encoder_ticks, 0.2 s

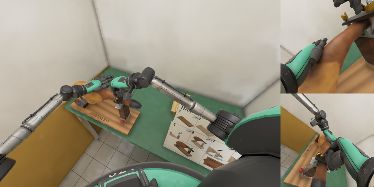R joints 27 31 -40 113 43 -59 1, 457 -5 307, 17 20 -97, 64 72 26, 0, tips 21 44 80, 17 49 125, 6 43 74, -10 40 66, -23 39 60. L joints 43 29 -52 64 107 -35 -66, 592 66 217, 25 -39 -89, -49 74 -46, 29, tips 56 -104 74, 27 -144 97, 4 -153 102, -18 -145 98, -40 -123 86. Torso joints 448. Base. Head -16 48. Camera 72 -21 725, 64 -18 -74, -27 -96 0
2359,2396,1593,3331,2536,1380,2058,0,21,44,80,17,49,125,6,43,74,-10,40,66,-23,39,60,2540,2373,1454,2774,3266,1651,1292,29,56,-104,74,27,-144,97,4,-153,102,-18,-145,98,-40,-123,86,448,0,0,2048,1867,2594

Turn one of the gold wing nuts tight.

2342,2429,1610,3350,2559,1387,2048,0,21,44,80,17,49,125,6,43,74,-10,40,66,-23,39,59,2523,2357,1467,2746,3279,1650,1240,30,56,-104,74,27,-143,97,4,-153,102,-17,-145,98,-40,-123,86,447,0,0,2048,1867,2594
